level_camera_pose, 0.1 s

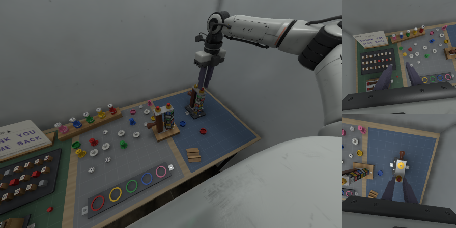R 167 342 508, 0 100 0, 91 0 42, 26. L -442 222 111, -16 93 34, 91 0 42, 49. Base. Head -25 48. Camera 1357, 0 74 67, 100 0 0
R542586377500600500591500542026 L390555278484593534591500542049 B500500500 E500500

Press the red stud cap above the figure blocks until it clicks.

L390556278
